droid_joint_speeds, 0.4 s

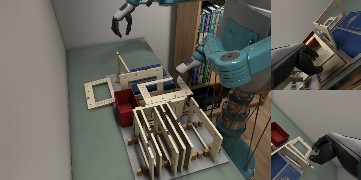R joints 75 44 -52 97 55 -87 37, 569 -245 312, 0 0 -100, 100 7 0, 20, tips 15 29 124, 24 64 125, 6 64 125. L joints 79 7 -107 118 33 -101 113, 357 -13 119, 6 7 -100, -100 1 -6, 29, tips 15 -25 124, 24 -68 125, 6 -68 125. Torso joints 398. Base. Camera 756 698 748, -18 -75 -64, -96 28 -5

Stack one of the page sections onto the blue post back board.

[0.00, 0.00, 0.00, 0.00, 0.00, 0.00, 0.00, 0.79, 0.000, 0.000, 0.000, 0.000, 0.000, 0.000, 0.000, 0.000, 0.000, -0.14, -0.04, -0.22, -0.21, -0.20, 0.19, 0.08, 0.86, 0.000, 0.000, 0.000, 0.000, 0.000, 0.000, 0.000, 0.000, 0.000, 0.002, 0.000, 0.000, 0.000]
